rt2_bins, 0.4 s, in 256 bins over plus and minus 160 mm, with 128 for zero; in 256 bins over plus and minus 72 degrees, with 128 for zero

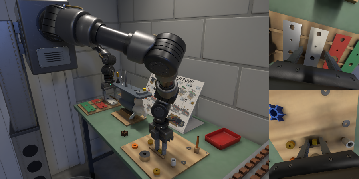R 384 -432 16, 1 0 -100, 3 -100 0, 34. L 453 238 46, 0 1 -100, -100 -4 0, 74. Base. Camera -77 -959 560, 50 80 -34, 84 -54 -3

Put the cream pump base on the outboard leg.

0 128 128 128 128 128 128 234 128 128 128 128 128 128 83 128 128 128
